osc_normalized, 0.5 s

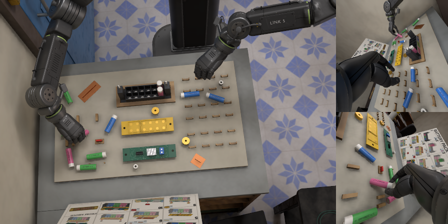R 571 -446 65, 15 -13 -98, 64 77 0, 7, tips 13 26 105, 13 54 105, 6 37 60, -8 34 53, -18 33 48. L 423 -19 141, 20 -11 -97, -52 83 -20, 11, tips 13 -23 105, 13 -56 106, 6 -37 62, -8 -33 56, -18 -33 50. Base. Camera 960 -101 1364, -32 -3 -95, 7 100 -6

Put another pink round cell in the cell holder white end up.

[-0.018, 0.035, 0.130, 0.033, -0.066, 0.042, 1.00, 0.013, 0.101, -0.043, 0.017, -0.107, -0.042, 0.001, 0.001, -0.027, 0.000, 0.000, -0.017, 0.004, 0.005, -0.018, 0.000, 0.000, 0.000, 0.000, 0.000, 0.000, 0.75, 0.000, 0.000, 0.000, 0.000, 0.000, 0.000, 0.000, 0.000, 0.000, 0.000, 0.000, 0.000, 0.000, 0.000, 0.000, 0.000, 0.000, 0.000]
